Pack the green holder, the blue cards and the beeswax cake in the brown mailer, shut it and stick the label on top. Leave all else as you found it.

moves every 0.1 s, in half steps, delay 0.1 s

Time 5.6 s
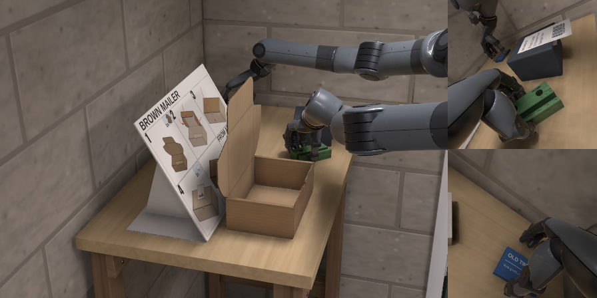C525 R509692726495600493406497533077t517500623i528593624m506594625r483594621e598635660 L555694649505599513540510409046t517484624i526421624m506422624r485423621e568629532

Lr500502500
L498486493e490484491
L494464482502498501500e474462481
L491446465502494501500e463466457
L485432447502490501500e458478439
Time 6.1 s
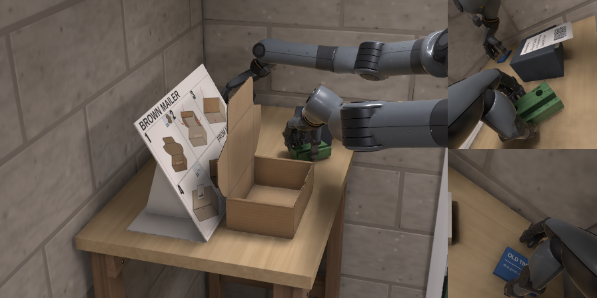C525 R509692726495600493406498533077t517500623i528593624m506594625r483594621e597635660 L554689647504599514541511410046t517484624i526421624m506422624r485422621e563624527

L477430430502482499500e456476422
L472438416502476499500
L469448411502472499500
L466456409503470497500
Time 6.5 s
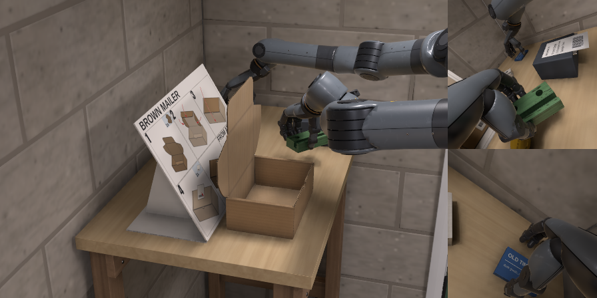C525 R509692726495600493406498533077t517500623i528593624m506594625r483594621e597635660 L549675631502599517554513417046t517484624i526421624m506422624r485422621e555620509

L461464405503468497500
L459472405501468496500e488494418
L457478404499468496500e493488424
L455486402497468497500e497486423
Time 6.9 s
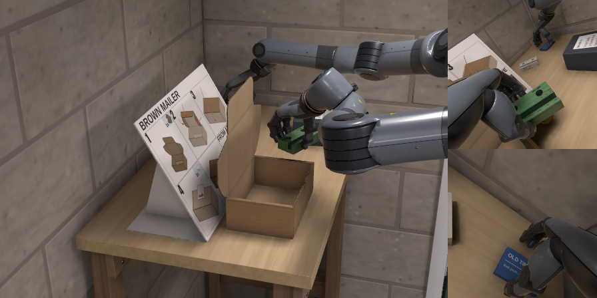C525 R509692725495600493406498533077t517500623i528593624m506594625r483594621e597635660 L541668611500598520572514432046t517484624i526421624m506422624r485422621e552619491

L456504406494468500500
L454526414493470502500
L458552429494474500500
L469578451494480498500e509534480
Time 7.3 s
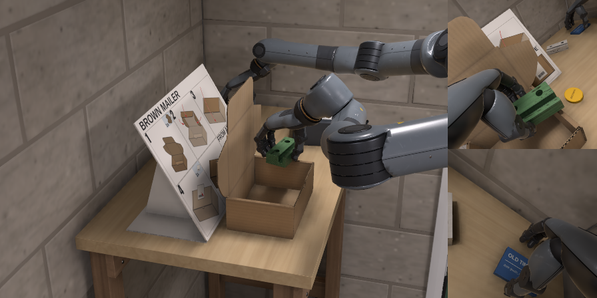C525 R509692725495600493406498533077t517500623i528593624m506594625r483594621e598636660 L531670591495599516586513450046t517484624i526421624m506422624r485422621e554621478

L480586472496488499500e508534492
L491582487
L496566493498498499500
L499548496
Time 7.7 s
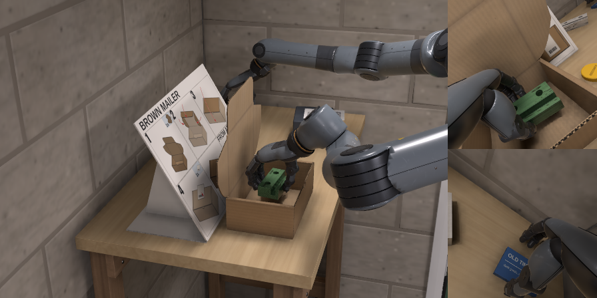C525 R509692726495600493406498533077t517500623i528593624m506594625r483594621e598635660 L527688586495599514589511456046t517484624i526421624m506422624r485422621e556629478

L501530498t500493499i500503500m500503500r500501500
Lt500501500i500501500m500501500r500501500
L500502500i500499500m500499500r500499500
Lt500501500i500498500m500498500r500498500
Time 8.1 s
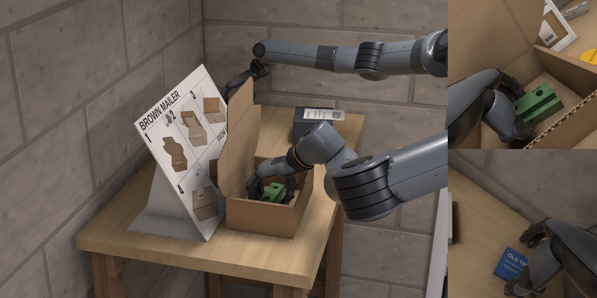C525 R509692726495600493406497533077t517500623i528593624m506594625r483594621e598635660 L527693586495599513589510456048t517486624i526421625m506422625r485422621e556631478

Lt500501500i500497500m500497500r500497500
Lt500502500i500497500m500497500r500497500
Lt500507500i501494500m500493500r499493500
Lm500495500
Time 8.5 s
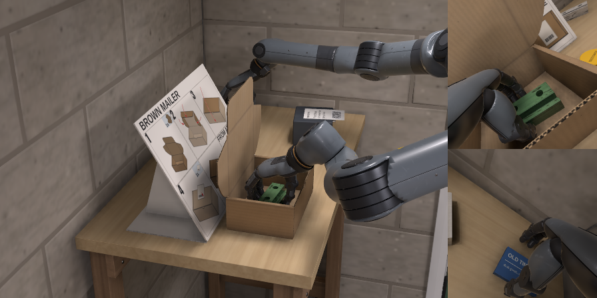C525 R509692726495600493406497533077t517500623i528593624m506594625r483594621e598635660 L527693586495599513589510456053t517487624i527418625m506418624r484419621e556631478

Li500497500m500496500
hold
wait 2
R502502501
R503504503
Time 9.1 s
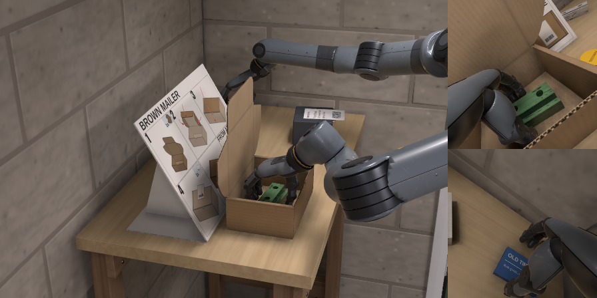C525 R509692726495600493406497533077t517500623i528593624m506594625r483594621e598635660 L527693586495599513589510456063t517493624i527414625m506413624r484414621e556631478

R505506503
R507508504
R506510502498502499500t500503500i500498500m500499500r500497500
R502508501t500507501i500495501m500498500
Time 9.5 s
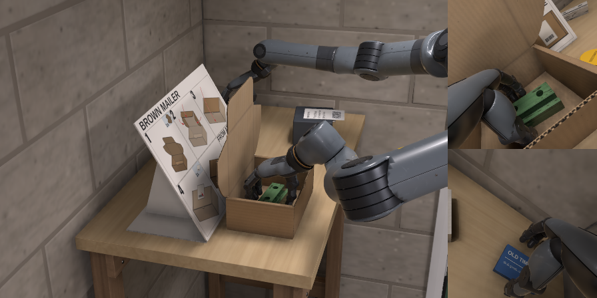C525 R510694726495600493406498533077t517500623i528593624m506594625r483594621e597636660 L527693586495599513589510456063t517493624i527414625m506413624r484414621e556631478

R500508500500500500500t500501500i500498500m500499500r500496500
R500510500t500504500i500497500m500498500
R501510498t500500499i500500499m500498500
R501510498t500503500i500498500
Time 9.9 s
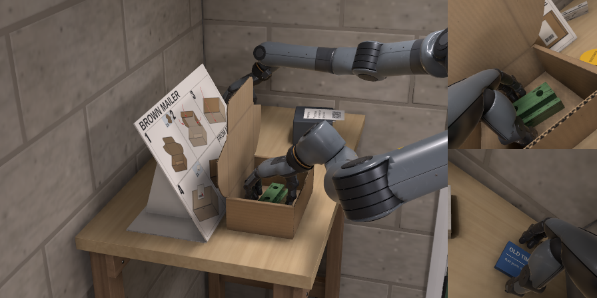C525 R510696726495600493406498534069t517505624i527589625m506592624r484590621e596635659 L527693586495599513589510456063t517493624i527414625m506413624r484414621e556631478

R500500500t500499500i500501500m500498500
Rm500497500
hold
hold
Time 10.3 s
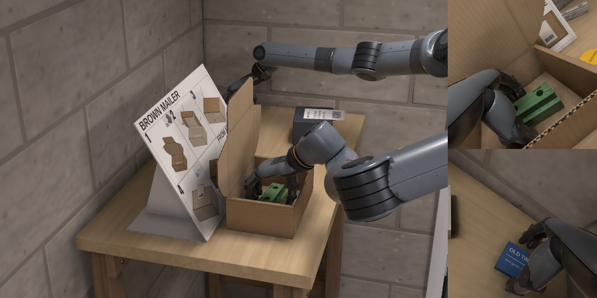C525 R510696726495600493406498534069t517504624i527589625m506590624r484590621e595635659 L527693586495599513589510456063t517493624i527414625m506413624r484414621e556631478

hold
R502500499
Rt500502500i500497500m500497500r500498500
Rt500503500i500498500m500499500r500497500
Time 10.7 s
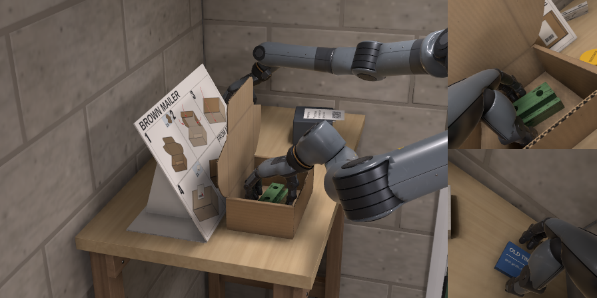C525 R510696726495600493406498534069t517504624i527589625m506589624r484590621e596636659 L527693586495599513589510456063t517493624i527414625m506413624r484414621e556631478

Rt500507500i500495500m500498500r500497500
Rt500512500i499493500m500496500
Rt500511500r501494500
Rt501512499i499493500m500494500r501492500
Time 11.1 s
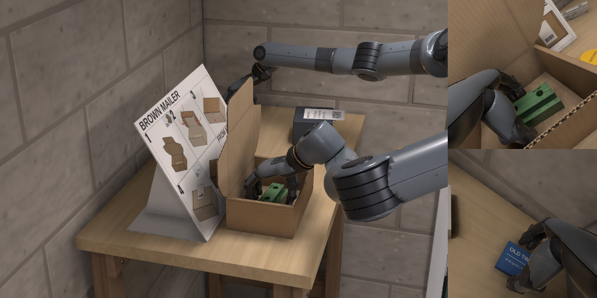C525 R510696726495600493406498534055t517513624i527583625m506586624r484586621e596635659 L527693586495599513589510456063t517493624i527414625m506413624r484414621e556631478

Rt501510499i499493500m500494500r501493500
Rt501511499i499491500m500494500r500498500
Ri499490500
Rt500512498i499491499
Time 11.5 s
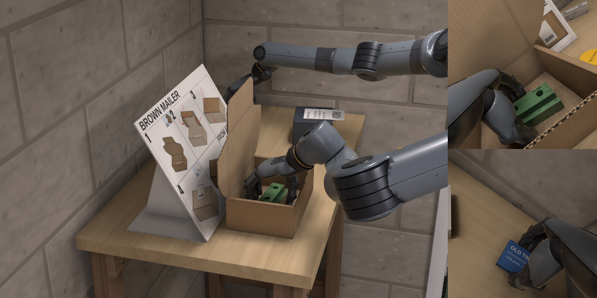C525 R510695726495600493406498534051t517514624i527581625m506582624r484582621e596635659 L527693586495599513589510456063t517493624i527414625m506413624r484414621e556631478

hold
R502498499 L500496500
R501478496 L501476498
R498452493 L500450492
